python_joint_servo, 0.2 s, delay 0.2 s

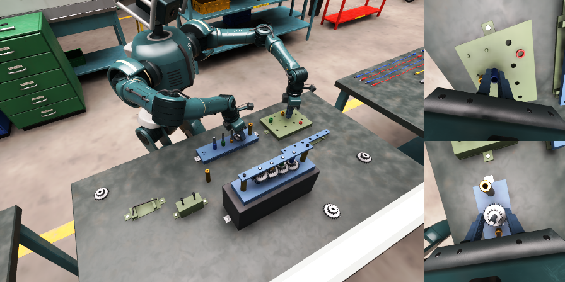R joints 104 21 -121 114 -101 45 38, 397 1 55, 17 29 -94, 87 -50 0, 46. L joints 89 40 -102 79 -89 78 -112, 537 245 46, -1 1 -100, 48 -88 -1, 15. Torso joints 414. Base. Camera 722 -667 779, -41 56 -72, 84 54 -6
right.servo_j([1.823, 0.361, -2.107, 1.998, -1.764, 0.788, 0.658])
right.gripper.move(0.046)
left.servo_j([1.547, 0.698, -1.776, 1.385, -1.551, 1.363, -1.954])
left.gripper.move(0.015)
torso.move(0.414)
base.move(0.000, 0.000, 0.000)

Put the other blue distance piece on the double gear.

right.servo_j([1.876, 0.383, -2.073, 2.019, -1.687, 0.819, 0.620])
left.servo_j([1.589, 0.706, -1.760, 1.424, -1.534, 1.411, -1.919])
left.gripper.move(0.000)
